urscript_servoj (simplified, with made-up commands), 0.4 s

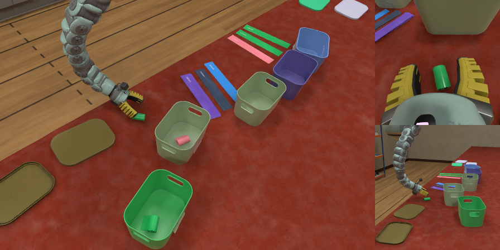R joints 59 13 5 -13 47 -18 -17, 304 79 73, 19 83 -52, 97 -23 -1, 60. Torso joints 812. Camera 1215 203 1099, -63 7 -78, -1 100 10
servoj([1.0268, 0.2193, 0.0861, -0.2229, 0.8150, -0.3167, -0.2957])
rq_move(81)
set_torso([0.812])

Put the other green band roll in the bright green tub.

servoj([1.0134, 0.1999, 0.0797, -0.1953, 0.8206, -0.3253, -0.2498])
rq_move(84)
